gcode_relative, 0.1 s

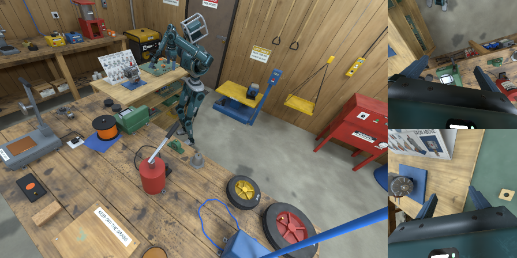R 364 -490 960, 56 8 -83, -49 -77 -40, 76. L 390 357 1351, 0 0 -100, 0 100 0, 110. Base. Camera 802 1532 1887, -37 -62 -69, -90 41 12

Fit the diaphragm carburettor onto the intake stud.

T1 G91 G1 X-13.6 Y-24.9 Z0.5 A-0.1 B7.1 C-3.9 S75.7
